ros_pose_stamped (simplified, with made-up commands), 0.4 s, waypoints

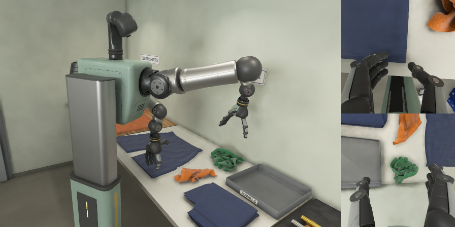R 409 -519 294, 9 17 -98, 36 91 19, 126, tips 0 -75 145, 23 74 147, 0 74 147, -23 74 147. L 195 -142 73, 0 0 -100, -52 -85 0, 44, tips 0 32 145, 23 -30 147, 0 -30 147, -23 -30 147. Base. Camera -782 -659 722, 87 39 -30, 42 -91 5
right_pose: {position: {x: 0.4095, y: -0.5186, z: 0.2942}, orientation: {x: 0.186, y: 0.978, z: 0.093, w: 0.030}}
right_gripper: {position: 0.1261}
right_thumb: {thumb_x: 0.0000, thumb_y: -0.0753, thumb_z: 0.1451}
right_index: {index_x: 0.0230, index_y: 0.0736, index_z: 0.1467}
right_middle: {middle_x: 0.0000, middle_y: 0.0736, middle_z: 0.1467}
right_ring: {ring_x: -0.0230, ring_y: 0.0736, ring_z: 0.1467}
left_pose: {position: {x: 0.1950, y: -0.1423, z: 0.0729}, orientation: {x: 0.963, y: -0.270, z: 0.003, w: 0.000}}
left_gripper: {position: 0.0444}
left_thumb: {thumb_x: 0.0000, thumb_y: 0.0316, thumb_z: 0.1451}
left_index: {index_x: 0.0230, index_y: -0.0305, index_z: 0.1467}
left_middle: {middle_x: 0.0000, middle_y: -0.0305, middle_z: 0.1467}
left_ring: {ring_x: -0.0230, ring_y: -0.0305, ring_z: 0.1467}
base: {forward: 0.0000, left: 0.0000, turn_left: 0.000}

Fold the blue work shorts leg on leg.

right_pose: {position: {x: 0.4101, y: -0.5053, z: 0.2339}, orientation: {x: 0.256, y: 0.953, z: 0.160, w: 0.013}}
left_pose: {position: {x: 0.1950, y: -0.1424, z: 0.0727}, orientation: {x: 0.963, y: -0.270, z: 0.003, w: 0.000}}
left_gripper: {position: 0.0450}
left_thumb: {thumb_x: 0.0000, thumb_y: 0.0321, thumb_z: 0.1451}
left_index: {index_x: 0.0230, index_y: -0.0309, index_z: 0.1468}
left_middle: {middle_x: 0.0000, middle_y: -0.0309, middle_z: 0.1468}
left_ring: {ring_x: -0.0230, ring_y: -0.0309, ring_z: 0.1468}
